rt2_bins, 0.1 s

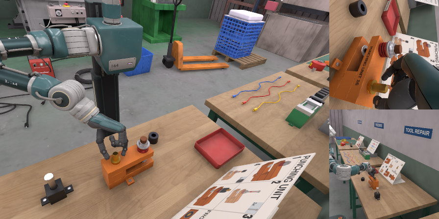R 494 -187 128, 55 -14 -82, 21 98 -2, 20, tips 15 22 124, 15 72 125, 7 44 71, -10 41 63, -21 40 57. Base. Camera 832 -311 593, -60 52 -61, 57 81 14

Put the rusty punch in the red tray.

0 128 128 133 128 128 128 206 128 128 128 128 128 128 128 128 128 128 128 129 128 128 129 128 128 128
